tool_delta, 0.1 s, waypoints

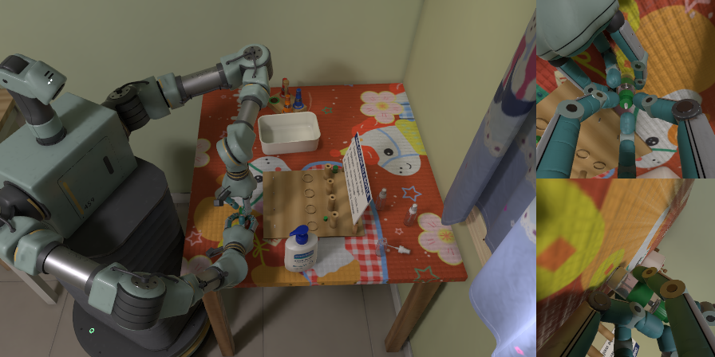R -107 1080 728, 9 40 91, 6 -92 39, 28, tips 0 29 103, 18 8 152, -17 4 150. L -105 1015 735, 0 100 0, -100 0 8, 19, tips 0 18 146, 15 -8 147, -16 -6 146. Base. Camera 1102, -2 77 64, 100 3 0

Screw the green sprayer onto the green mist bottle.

R500499500500500500485t500500498i482494493m516497495 L498478468500500466503t500500500i501499499m499497500 B500500500
